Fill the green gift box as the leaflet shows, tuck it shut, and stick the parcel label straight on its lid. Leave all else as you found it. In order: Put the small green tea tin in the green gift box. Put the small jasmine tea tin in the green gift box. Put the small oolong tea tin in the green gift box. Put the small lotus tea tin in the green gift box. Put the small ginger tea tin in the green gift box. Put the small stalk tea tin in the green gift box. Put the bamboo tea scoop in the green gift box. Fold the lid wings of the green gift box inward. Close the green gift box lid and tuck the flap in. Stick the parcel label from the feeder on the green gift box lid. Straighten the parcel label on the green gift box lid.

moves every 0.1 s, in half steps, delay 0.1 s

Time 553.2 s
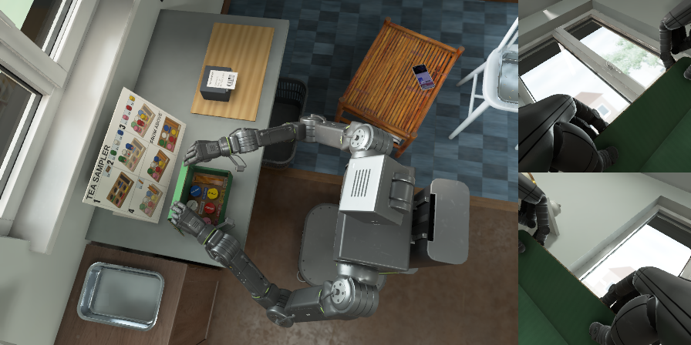C572 R419751344410541483463410478000t514531603i520545605m505540604r492534548l482534543e525791384 L412752307422541548526590466000t514465602i519451604m504457604r492466548l482466544e494795232

R504550498493496527500i498494497r500501499 L504546498518504522500
R502550500493496527500i499496498m499492496l500501500 L500544498518504522500t499490497i500502500m501509495r499499499l500499499
R498550500493496525500 L498544500516504522500
R492548501494498521500t499511496i500499500m499491495r500501499 L492544501514502518500t499489496i500502500m501508496
R488544503497498514500 L488540503511502513500
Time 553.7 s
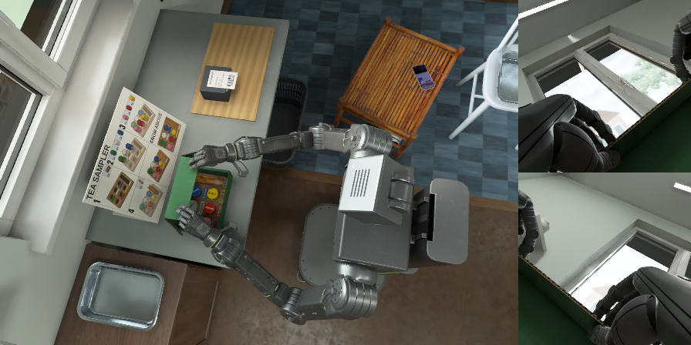C572 R420759344404520479484403481001t512530603i519543604m502543605r492535547l482535543e532798379 L412760307419520554509597477001t513468604i519453604m503455604r491465547l482465543e502801234

R488534503497498506500t502512495i499496498m502491495 L490530503t501486494i499502499m501508497r500499500
R490524499t501511496m498487494 L490520501
hold
hold
hold
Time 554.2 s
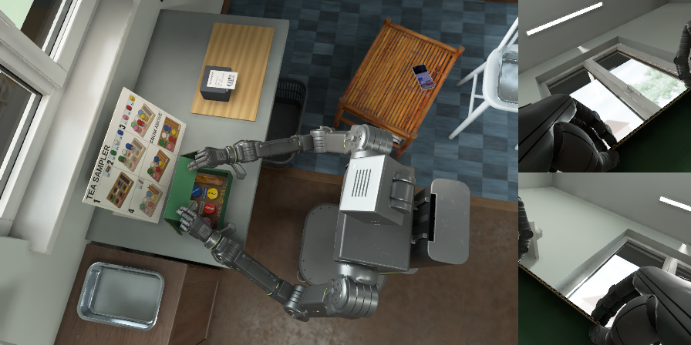C572 R419762345404515478489402483003t513531603i519545604m508548607r492536547l482535543e531798377 L412763307418515555505598479003t513467603i519453604m503450606r491464547l482465543e503802235

R512504499t501507498i499496499m497490496 L511500493t501491497i500502499m501509496
R532498503501500494500t500502500i500499500m499498499 L526494483t500498499i500501500m500502499
R543490517497500488500t500499500i500501500m500501500 L532486467499502488500t500501500i500499500m500499500
R541484528494498479500t500497500i500500499m501501499 L529480455498502478500t499502500i500499500
R530482537489498469500t500497500i500501499m500502499 L515480453497504468500t499503500i500498500m499498500
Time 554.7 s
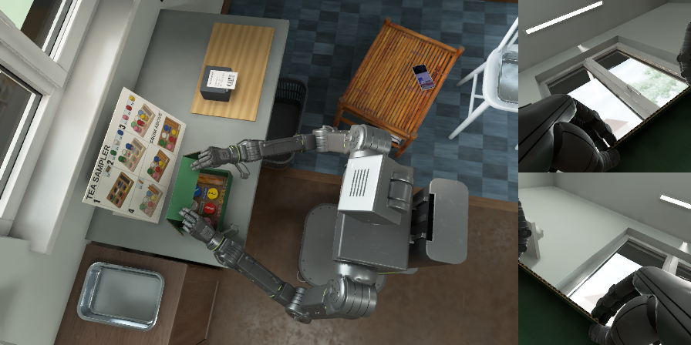C572 R423761346404519477484403484005t513531603i520548605m508549608r492536547l482535543e537799381 L415762304419519555509597479005t513468603i519451604m504450607r491464547l482465543e506802230

R516486540488496463500t500496500i500501499m500502499 L498484458498504460500t500503500i500498500m499497500
R504488543486496458500t500492501i500507500m500508499r500500501l500500501 L484488460499504456500t500508500i500493500m500491499r500500501l500500501
R497490544484496458500t500486501i500514500m498515498r500498505l500498504 L480490462499504456500t500514501i500486501m501487499r500501504l501502503
R495490546484496456500t500482501i500521499m498517498r500499504l500499503 L478490461497506455500t500519501i500478500m501484499r500501503l500501503
R495488544484496458500t500482501i499520499m498515499l501498504 L478488459497506455500t500517501i500478500m501486500r500502505l501502504
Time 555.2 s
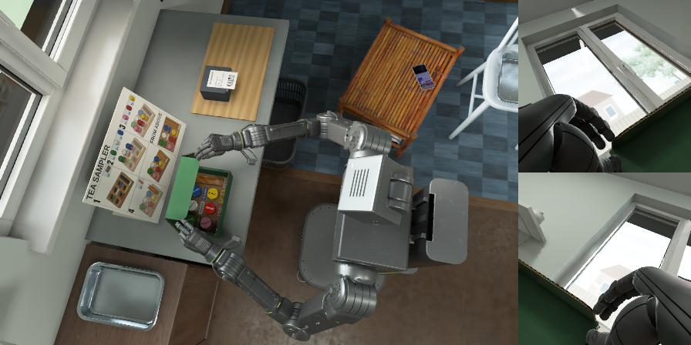C572 R426760355415543472457410493028t513520604i520559605m507561606r492534549l482534545e537789394 L414760295431543557537590477027t513478604i519439605m504439606r491465549l482466544e500795217

R495488544486496456500t500489500i500510500r500500502l500500503 L478488461497504455500i501487500m501492500r500500503l500501504
R492490541486496458500t500496500i500502501m499504500 L475490465497504453500t500506500i501499500r500499503
R484492539486496456500m499501500r500500502l500500501 L469492473499504454500i501505500r500500502l500500502
R474496534484496456500r500500502l500500501 L462496478499504456500i500505500r500501502
R459500528484496458500 L451500491497506455500r500501502l500500501
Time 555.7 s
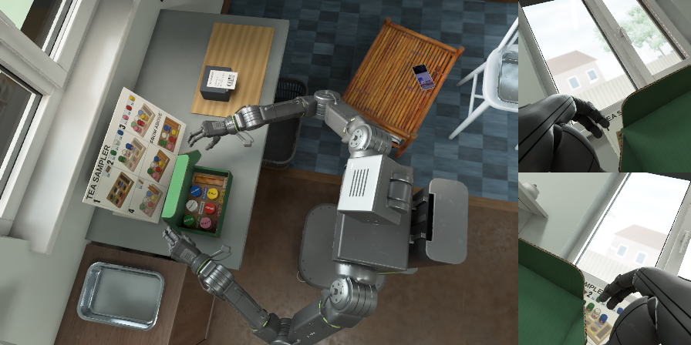C572 R423759364434565463430429500053t513507604i520572605m505572605r492534553l482534548e532774406 L408759288452565559565571474052t513493604i520427605m505429606r492465554l482467549e489782209

R448504521484496458500r500500502 L443504502497506455500
R440506512484496458500 L441506510497504455500
R443508506486496460500l501499501 L444508516498504458500
R452512493491498471500 L458512522499502470500l501500500
R463516484 L471516527
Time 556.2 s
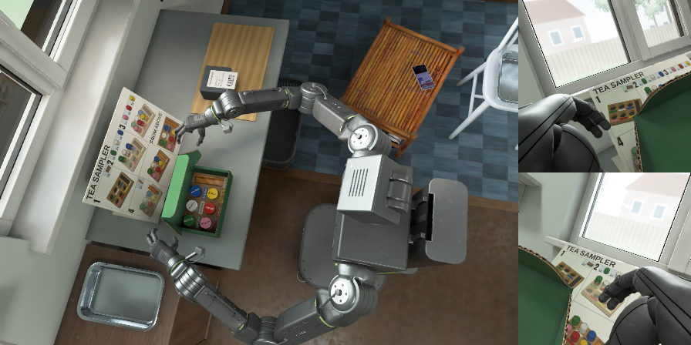C572 R411761367460578452410457504053t513507604i520572605m505572605r492534555l482533550e518765403 L395761289481578559585543470052t513493604i520428605m505429606r492466556l482467550e477772215

R479512486 L488514521498500496500
R491506491
hold
hold
hold
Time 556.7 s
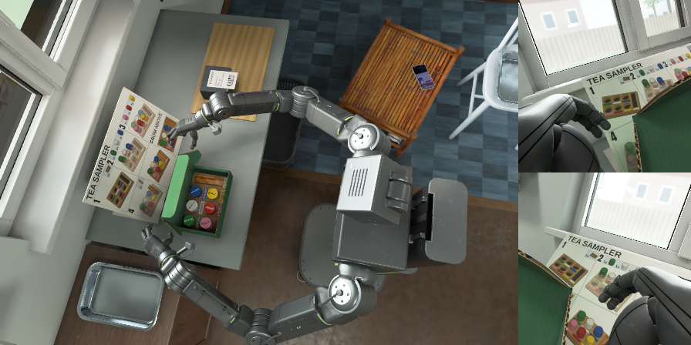C572 R408763365461579452409458505053t513507604i520572605m505572605r492534555l482533550e515765401 L394763292483579559586542470052t513493604i520428605m505429606r492466556l482467550e475771218

R505500490 L505500507
R506500481 L510500515
R509500475 L516500522
R509500471 L518498524502500500500
R509500469 L520500524
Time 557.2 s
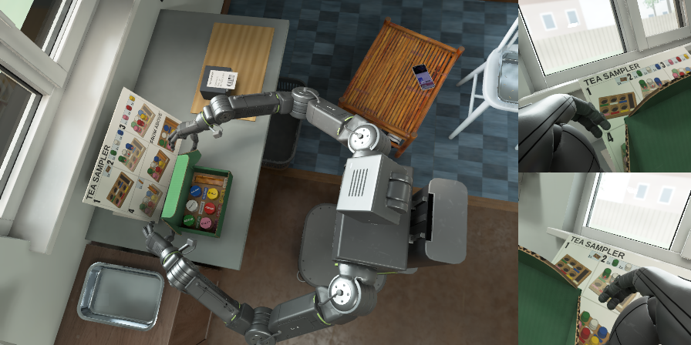C572 R409763362461579452409458505053t513507604i520572605m505572605r492534555l482533550e515766400 L396763295482579559586542470052t512493604i520428605m505429606r492466556l482467550e475772219

R509500469 L520500524
R509500469 L519500526
R509500471 L520502524
R519506476 L525508515
R528514485 L532514503
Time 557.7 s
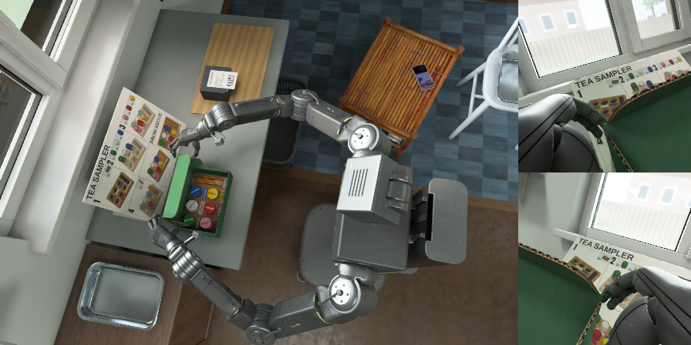C572 R411764355461579452409458505052t511507604i520572605m505572605r492534555l482533550e515768399 L400764300482579559586542470052t511493604i520428605m505429606r492466556l482467550e476774221

R535522490e527512513 L537522496t503500500
R537528490 L539528494
R537532490t502500501 L539532494
R535536492 L537536494500502500500t502501501
R531540493t503499501 L531540493
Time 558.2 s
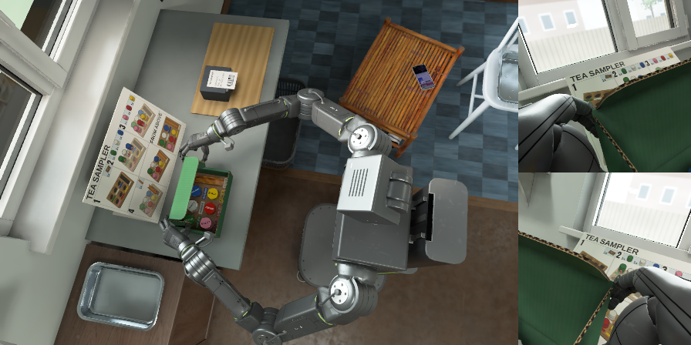C572 R419771353461579452409458505052t512508605i520573605m505572605r492534555l482533550e521772402 L408771299483579559585542470052t513493605i520428605m505429606r492466556l482467550e482779217

R529542493 L527542495
R525544493t501502500i500498500m500498500 L525544495
R523546494t500509499i500495500m500495500r500500499l500500499 L523546496
R519548496t500516498i499491500m500492499r500500498l500500498 L521546496t500498499i500503500m500503499
R516548498t501516498i499491500m500492499l501500498 L517548496t500492499i500506500m500506499r500500498l500500499
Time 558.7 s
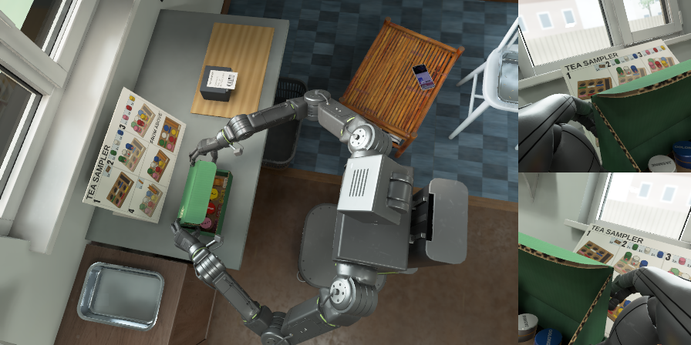C572 R423780353461578452409458505044t512513605i520571605m505569605r492534554l482533549e528776402 L412780298483579559585542469054t513494605i520428605m505428605r492466556l482467550e488784214

R510546497t501510498i499491499m500492499r500500498l501500498 L510544497t500485499i499508500m500508499l500500498
R506540497t501504499i500493499r500500498l501500498 L504540496t501488499r500500497
R502528498t501499500i500496500m500496500r500500498l500500498 L502526498i500506500m500507500l501500498
Rt501496501i500499500r500500498l500500498 Li500504500m500506500r500500498l501500498
Rt502496501i500501501m500499501r500501498l500501499 Lt502499500m500505500r500500498
